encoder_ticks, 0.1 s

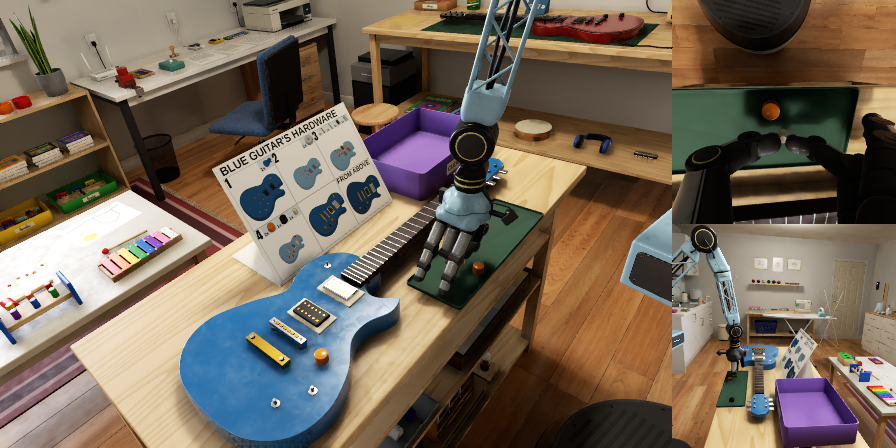R joints -13 38 10 132 -10 10 -66, 490 197 36, -1 8 -100, -13 99 8, 4, tips 0 -16 158, 30 107 170, 0 12 160, -30 109 170. Torso joints 564. Camera -12 812 698, 70 -43 -57, -59 -80 -12
1896,2475,2161,3549,1929,2161,1296,4,0,-16,158,30,107,170,0,12,160,-30,109,170,564

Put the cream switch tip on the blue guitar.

1895,2424,2180,3525,1964,2236,1280,0,0,-14,157,30,106,171,0,7,158,-30,110,168,564
